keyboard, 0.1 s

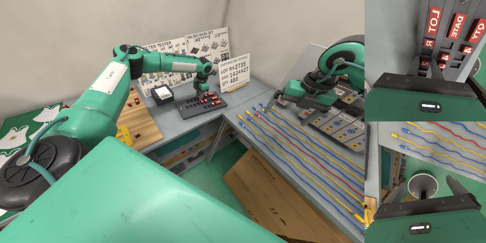R 372 331 292, 0 100 0, 87 0 -49, 110. L 112 525 631, -1 100 -1, 38 -1 -93, 32. Base. Head 29 51. Camera 563, 0 78 63, 100 0 0

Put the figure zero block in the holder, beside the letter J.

L> d1 r3
